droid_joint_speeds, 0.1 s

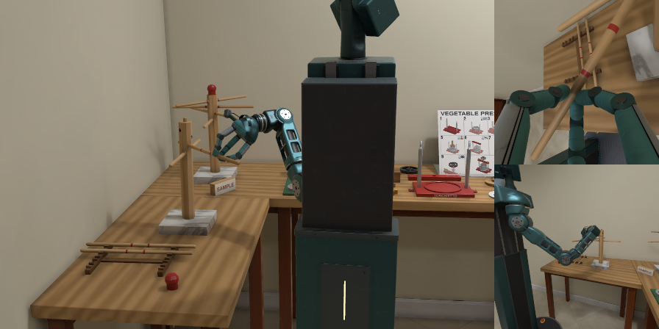R joints -33 40 98 96 -95 130, 317 423 293, -44 64 -63, 50 -41 -76, 6, tips 0 -18 153, 6 4 147, -7 4 149. Torso joints 618. Base. Camera -1475 -69 778, 94 21 -27, 21 -98 -3

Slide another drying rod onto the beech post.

[-0.06, 0.25, -0.57, -0.07, 0.01, -0.32, 1.00, 0.000, 0.000, 0.000, 0.000, 0.000, 0.000, 0.000, 0.000, 0.000, 0.000, 0.000, 0.000, 0.00]
